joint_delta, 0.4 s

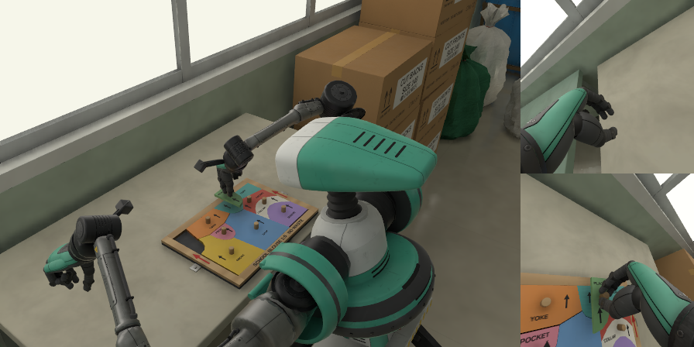R joints 140 31 -110 114 -98 95 -72, 510 -102 77, -5 -8 -100, 85 -53 0, 6, tips 15 35 124, 24 54 125, 6 57 125, -10 42 57, -22 41 52. L joints 121 90 -81 115 77 -84 39, 501 410 130, -1 0 -100, -97 -25 1, 22, tips 15 -29 125, 24 -66 126, 6 -66 125, -10 -40 66, -22 -39 60. Torso joints 133. Base. Camera -221 767 891, 48 -68 -55, -81 -59 1

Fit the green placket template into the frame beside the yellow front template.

R461282550339553549563494t500506498i499497499m500497499r500500500l501500501 L500500500500501500500501t500500500i500500500m500500500r500500500l501500499 B500500500
